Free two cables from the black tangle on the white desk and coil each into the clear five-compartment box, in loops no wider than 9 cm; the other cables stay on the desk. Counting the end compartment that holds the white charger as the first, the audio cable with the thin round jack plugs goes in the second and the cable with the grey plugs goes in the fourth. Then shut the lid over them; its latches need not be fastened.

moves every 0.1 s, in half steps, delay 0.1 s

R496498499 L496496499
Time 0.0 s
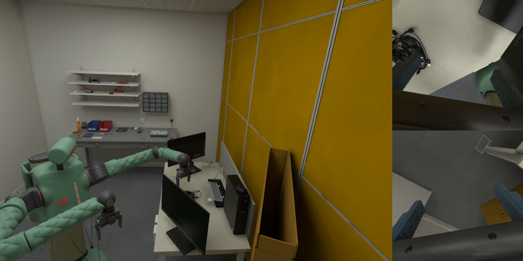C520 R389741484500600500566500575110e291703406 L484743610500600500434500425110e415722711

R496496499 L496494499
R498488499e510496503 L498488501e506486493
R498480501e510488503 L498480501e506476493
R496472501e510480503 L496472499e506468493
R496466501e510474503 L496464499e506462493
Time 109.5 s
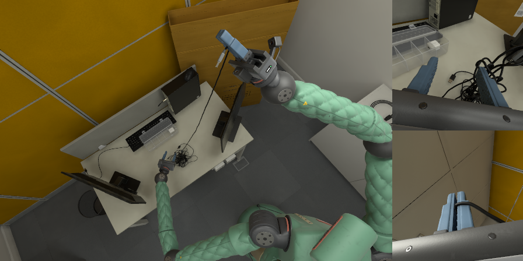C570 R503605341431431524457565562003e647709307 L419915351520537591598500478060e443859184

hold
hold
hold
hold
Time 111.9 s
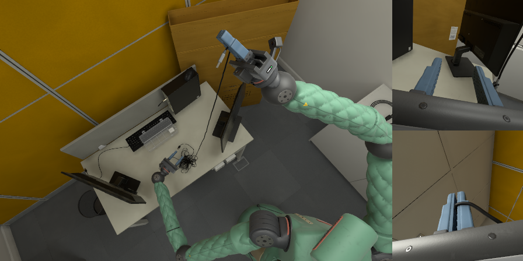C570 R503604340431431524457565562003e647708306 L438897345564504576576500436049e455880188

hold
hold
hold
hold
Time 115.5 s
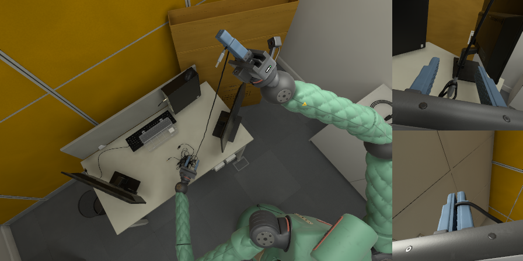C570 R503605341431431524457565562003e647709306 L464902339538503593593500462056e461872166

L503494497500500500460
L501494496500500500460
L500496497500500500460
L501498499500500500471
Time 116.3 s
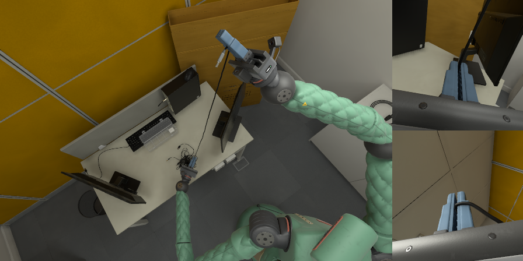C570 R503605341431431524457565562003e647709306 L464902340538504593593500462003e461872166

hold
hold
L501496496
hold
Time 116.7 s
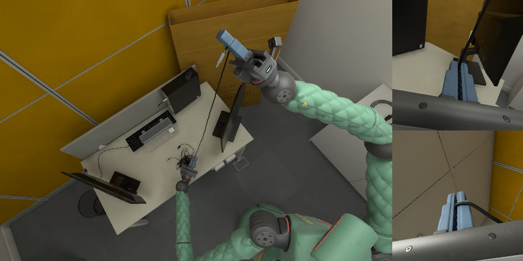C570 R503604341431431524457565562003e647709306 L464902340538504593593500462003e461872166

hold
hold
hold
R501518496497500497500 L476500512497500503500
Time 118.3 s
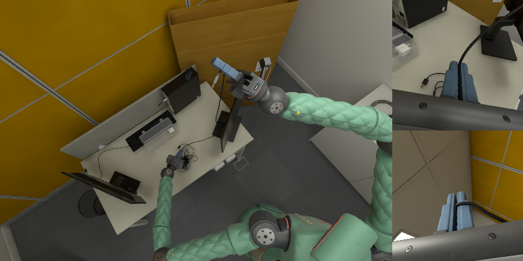C570 R499632344423443528467574559003e659710309 L439908354533551579592500462003e428828195

L492504497466500514500e465406576
L492504497464500515500e474424573
L487504498462500515500e479438576
L484504498460498516500e483448580
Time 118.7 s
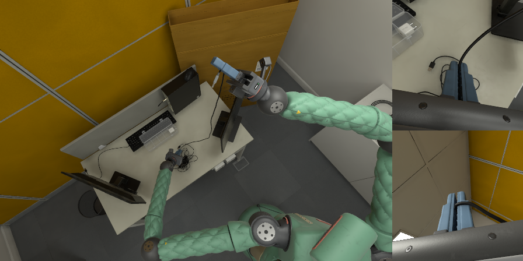C570 R499632344423443528467574559003e659709309 L436910354526573563592500461003e422809208

L484504498460498516500
L489504497463500516500
L494500497476500510500e494478559
hold
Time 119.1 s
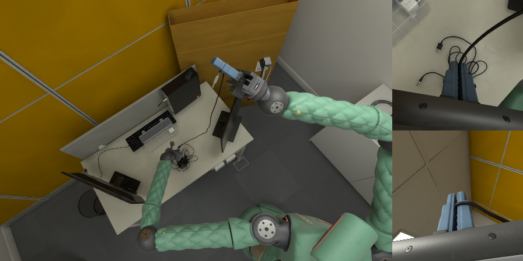C570 R499632344423443528467574559003e660709309 L433912354518589543592500462003e420803218

L500496494499500501500
hold
hold
hold
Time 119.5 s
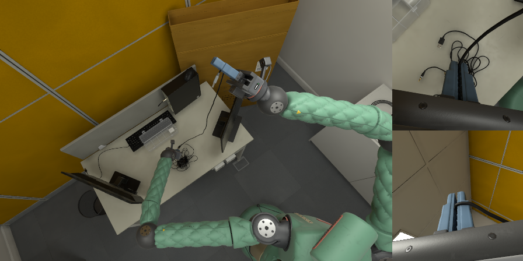C570 R499632343423443528467574559003e660708309 L433912354516591539592500462003e420801220

hold
R503498500 L503496500
L504496499
hold
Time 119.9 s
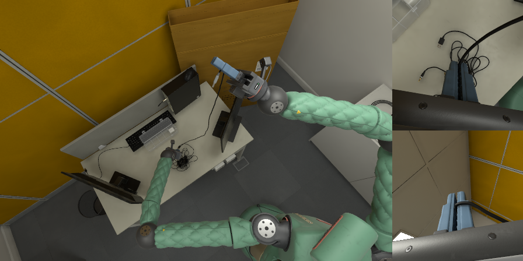C570 R499632344423443528467574559003e660709310 L433912354516591539592500462003e420801221

L503496497
hold
R503496494
hold
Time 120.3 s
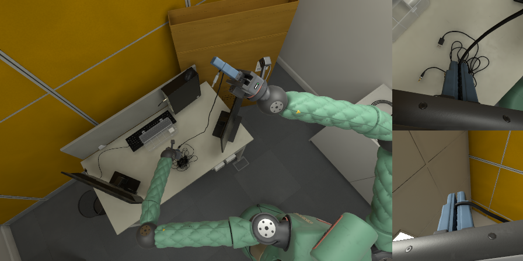C570 R499632344423443528467574559003e659709310 L433912354516591539592500462003e420801221

hold
hold
hold
hold
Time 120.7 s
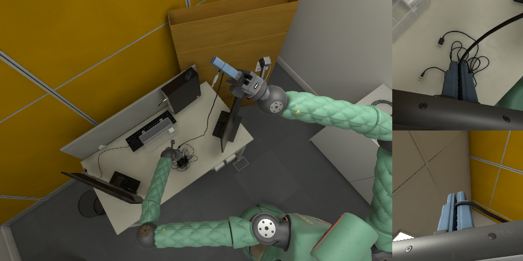C570 R499632344423443528467574559003e659709310 L433912354516591539592500462003e420801221

hold
hold
hold
hold
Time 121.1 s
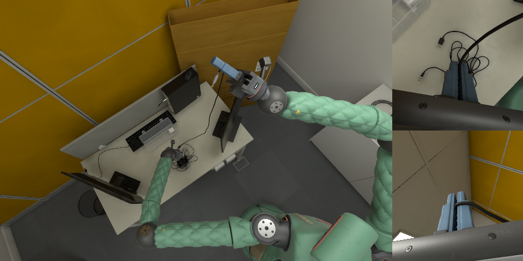C570 R499632344423443528467574559003e659709310 L433912354516591539592500462003e420801221

hold
hold
hold
hold
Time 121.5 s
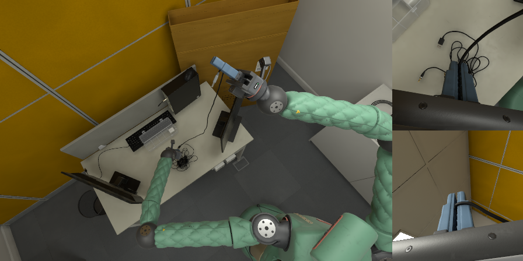C570 R499632344423443528467574559003e659709310 L433912354516591539592500462003e420801221

hold
hold
L506492506517502492500
L508488514537502484500
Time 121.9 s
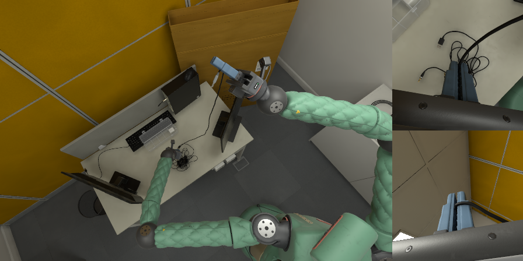C570 R499632344423443528467574559003e659709310 L433912354516591539592500462003e420801221

L508486517546502481500
L507486516544504482500e506554469
L506488511536504485500e507562476
L504490507527502488500e512576472
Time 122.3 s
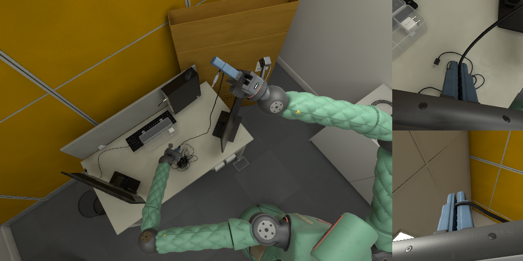C570 R499632344423443528467574559003e659710309 L434910358529571564591500459003e422810211

L506488509526500489500e516588471
L507488507524502490500
L506488506523502489500
L507488507524502488500
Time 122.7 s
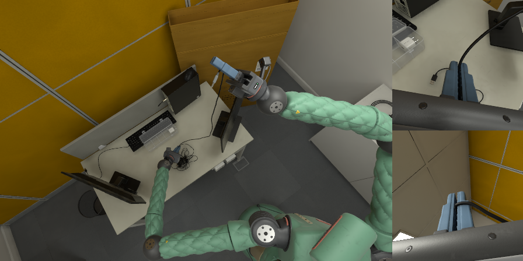C570 R499632344423443528467574559003e659710309 L435909360534558574591500458003e424823204

L507488507527502488500
L506486509527502488500
L506484511531502486500
L505480514533504485500
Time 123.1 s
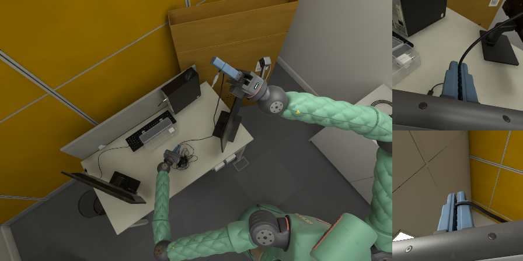C570 R499632344423443528467574559003e659710309 L436907363540537584590500457003e436854196

L510478519536504482500
L508472523538504482500e576634538
L511468526541506479500e580630553
L511466528541506479500e577616568
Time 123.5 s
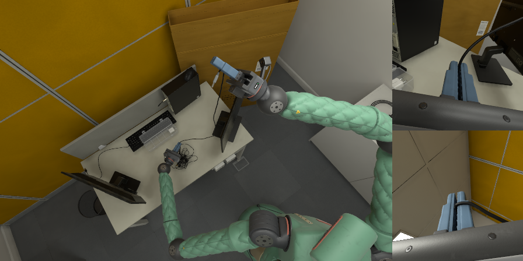C570 R499632344423443528467574559003e659710309 L437902368546507588589500454003e452882201

L511466528543506478500e578608580
L510466527541506477500e572592586
L507476516527504485500
L504488504
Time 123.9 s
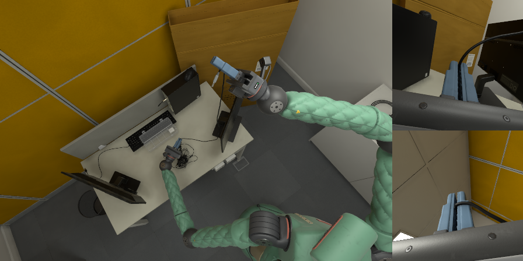C570 R499632344423443528467574559003e659710309 L439896374549474583586500450003e466900214

L500494497501500499500
L500494494
L501496496
hold
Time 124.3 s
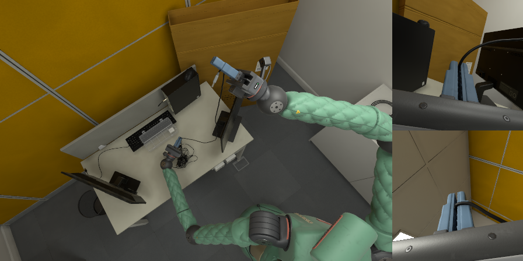C570 R499632344423443528467574559003e659709309 L439895374549472583586500449003e467901214

hold
L500496497
L500496497
hold
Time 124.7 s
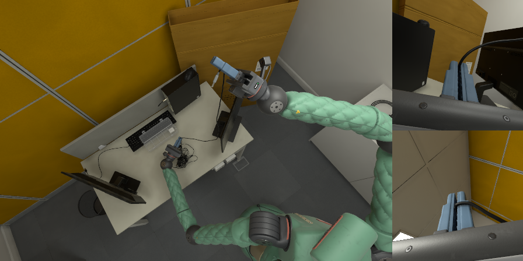C570 R499632344423443528467574559003e659710309 L439896374548472583586500450003e467901214

R504496493
hold
hold
hold
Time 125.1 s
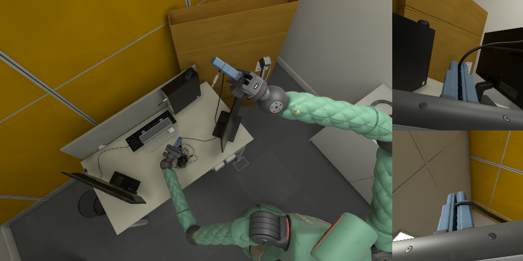C570 R499632344423443528467574559003e659710309 L439896374548472583586500450003e467901214

hold
hold
hold
hold
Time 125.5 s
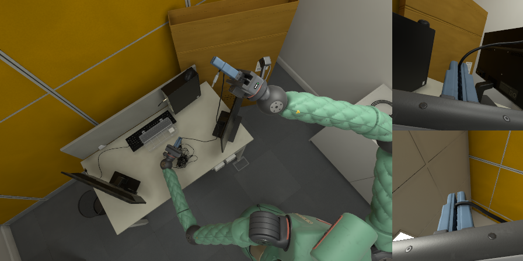C570 R499632344423443528467574559003e659710309 L439896374548472583586500450003e467901214

L504490518504500499500
L507486538507500496500
L509486550507500496500
L508486548507500496500e506510564
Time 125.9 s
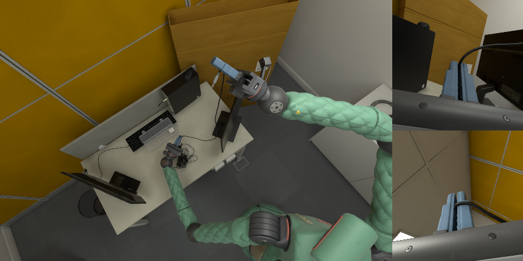C570 R499632344423443528467574559003e659710309 L440894380548469582586500449003e469903222

L508484545507498496500e506508564
L508486543507498496500e508508562
L507490524e506506547
L504492507
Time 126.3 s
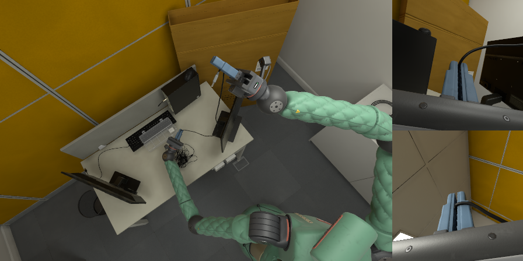C570 R499632344423443528467574559003e659709309 L441893389547463581587500450003e470905230

L503496497500500500500
L501496496
hold
L501496499
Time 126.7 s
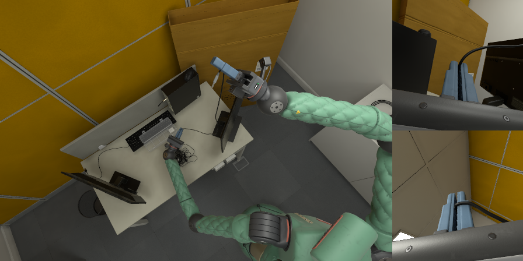C570 R499632344423443528467574559003e659709309 L441892390547463580586500450003e470905231

hold
hold
hold
hold
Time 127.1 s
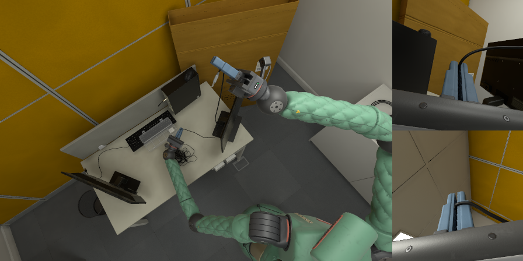C570 R499632344423443528467574559003e659709309 L441892390547463580586500450003e470905231

hold
hold
hold
hold
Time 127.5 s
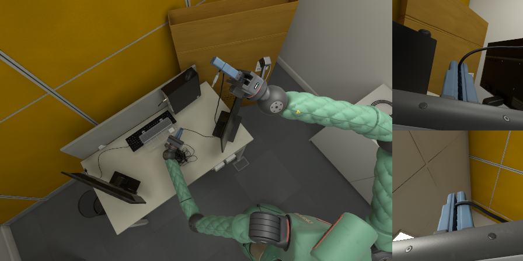C570 R499632344423443528467574559003e659709309 L441892390547463580587500450003e470905231

hold
hold
hold
hold
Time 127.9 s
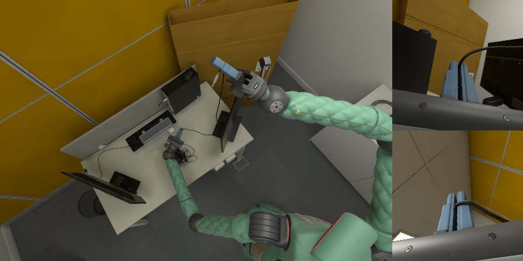C570 R499632344423443528467574559003e659709309 L441892390547463580587500450003e470905231

hold
hold
hold
hold
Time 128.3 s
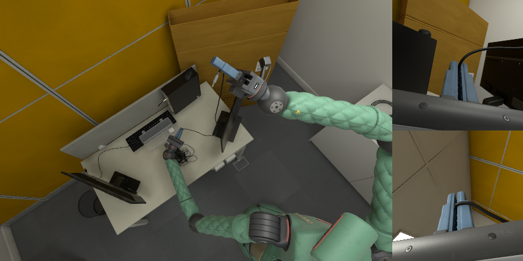C570 R499632344423443528467574559003e659709309 L441892390547463580587500450003e470905231

hold
hold
hold
hold
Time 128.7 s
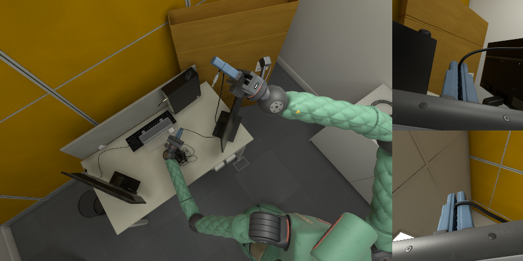C570 R499632344423443528467574559003e659709309 L441892390547463580587500450003e470905231

hold
hold
hold
hold
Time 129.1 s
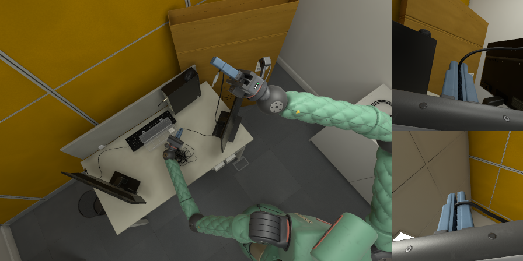C570 R499632344423443528467574559003e659709309 L441892390547463580587500450003e470905231

hold
hold
R499486490500500503500 L533506459490504507500
R496476484501500504500 L566516422479506515500e474472399
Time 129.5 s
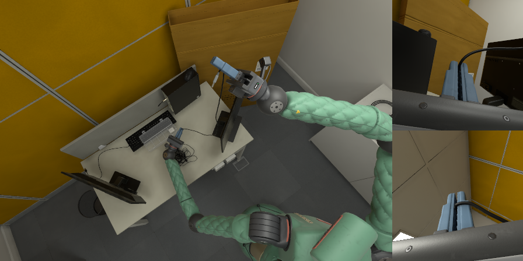C570 R499632344423443528467574559003e658709309 L442892390547464580586500450003e470904227

R493470479 L581520402473506518500e465456375
R495468477501500504500 L580516405474506517500e463446388
R497470483501500504500 L579518409474508517500
R497472491501500504500 L580522413473508518500
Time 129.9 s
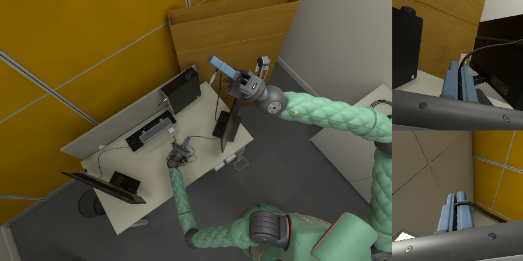C570 R497626341424440527465572560003e654708307 L458897370553486583584500446003e462893200

R494474494 L579524423477508517500
R493474490501500504500 L576522432481508512500e471442442
R495472486 L572520439486508511500e474446456
R495472483501500504500 L572520442486508511500e482458464
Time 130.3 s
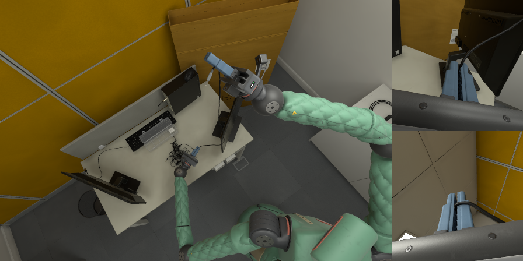C570 R495621340426438527463571560003e649708306 L474903355558505581581500442003e456880184

R495470480501500504500 L573522443486508511500e503482466
R495472483 L567520449487508510500e520506472
R499480487e471492484 L543510467e519512485
R504492493501500501500e483482477 L516502487497502503500e507508502
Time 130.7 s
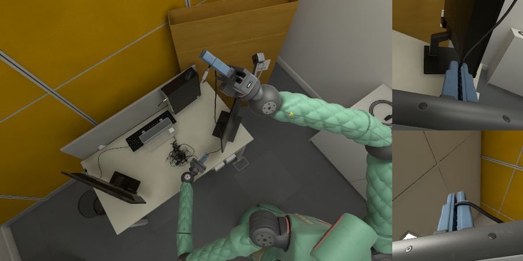C570 R493616337427437526462570561003e646707304 L487907345561516578579501438003e458877177

Re489476472
Re488472464
Re486470463 L501496499
R502496493e485470462
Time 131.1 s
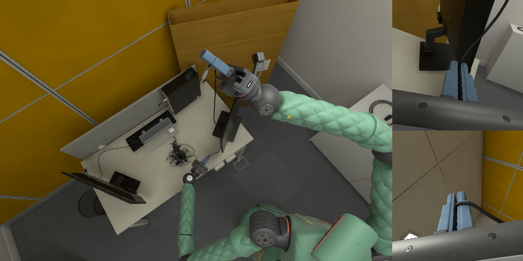C570 R493616337427436526461569561003e648698295 L489908343561518577578501437003e459878176

Re482470459
Re481472457
Re478474454
Re474476453
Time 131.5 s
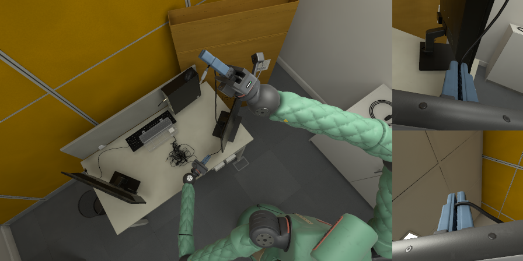C570 R493615337427436526461569561003e648692288 L489908343561518577578501437003e459877176

R502490493e468484461 L517502486497504503500e506508500
R497480489500502503500e462492473 L536510471490506507531e517512489
R497480489e462500487 L541512468490504507500e526518483
Re472506500 L529506478496502504540e526522489
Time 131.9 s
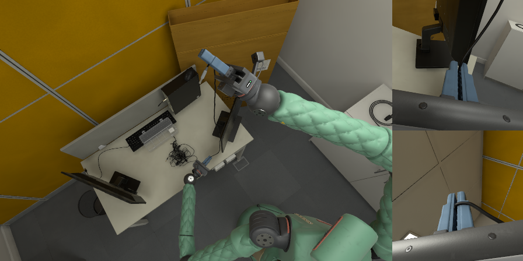C570 R492613336428436526461569561003e645686277 L493910340563523574576500435007e462879173

L517490489500502500540e501502499
L509472497500500500533e470468507
L507444502501504499500e439436515
L510412499506510494506e426416522
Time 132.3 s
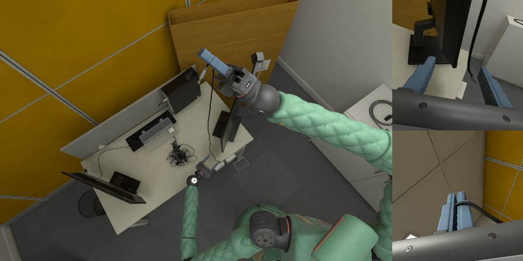C570 R492613336428435526461569561003e645686277 L496908338563524574576500435072e461877172

L513386499507512493500e437426522
L516362502507514493505e457448519
L517354500507514493500e471466519
L516350499509512492500e476472521
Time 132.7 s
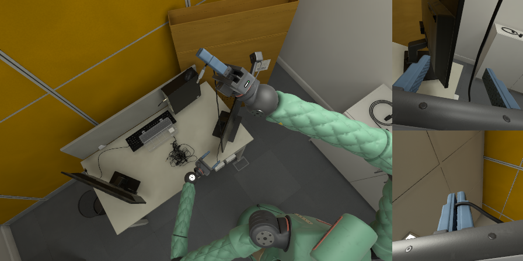C570 R491613336428435526461569561003e645686277 L499882339571518568570499428083e446858176

L510350499507510493500e476472521
L507344499506510494500
L506338497504510496500
L504342496504510496500
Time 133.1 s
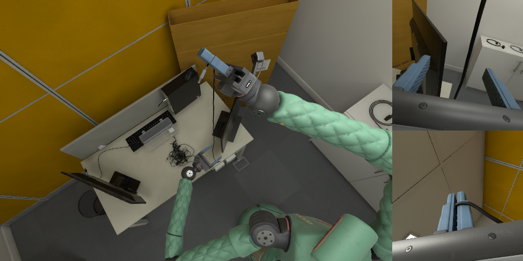C570 R492613336428435526461569561003e645686277 L501850339577513563564500423083e440849180

L504338496504510496500
L506334494504510496500
L506334494504508496500
L503336494504508496500
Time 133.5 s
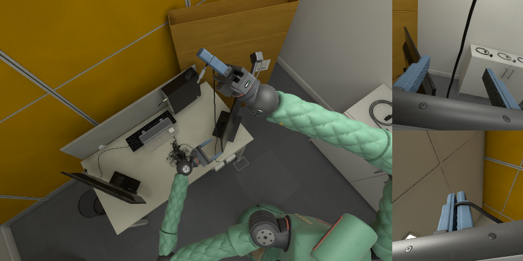C570 R492613336428435526461569561003e645686277 L502816338581510558558500418083e433841188

L503334494504510496500
L503334494504510493500
L503336494504508493500
L503340494504508496500e473466579
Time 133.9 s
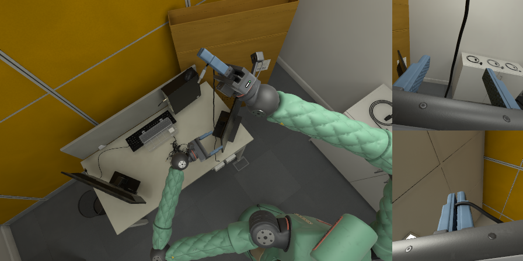C570 R492613336428435526461569561003e645686277 L502786338585507553553500415083e428834198

L503382494503506497500
L501446496
L500484494
hold
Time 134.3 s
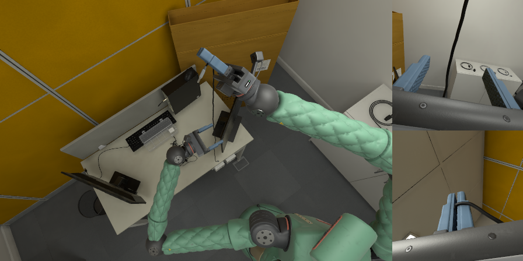C570 R492613336428435526461569561003e646686277 L503763338587505549549500413083e425828209

L501496496501500499500
hold
hold
hold
